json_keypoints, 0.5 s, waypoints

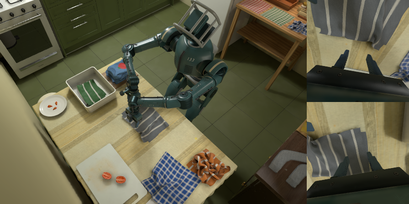R 504 -78 866, 17 5 -98, 15 -99 -2, 54. L 592 67 873, 12 5 -99, -10 99 4, 53. Base. Camera 958 734 2180, -36 -45 -82, -79 62 1
{"right": {"points": [483.5, -84.1, 984.4, 498.7, -41.7, 867.2, 509.6, -115.1, 865.5]}, "left": {"points": [577.4, 61.2, 991.8, 588.5, 103.4, 874.2, 596.0, 30.6, 871.6]}, "base": [0.0, 0.0, 0.000]}

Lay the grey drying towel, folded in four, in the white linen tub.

{"right": {"points": [377.3, -118.9, 951.9, 403.0, -75.9, 837.7, 411.4, -143.5, 834.5]}, "left": {"points": [547.3, -65.8, 957.0, 569.0, -22.5, 842.1, 576.4, -89.2, 838.1]}, "base": [0.1, -0.1, 0.000]}
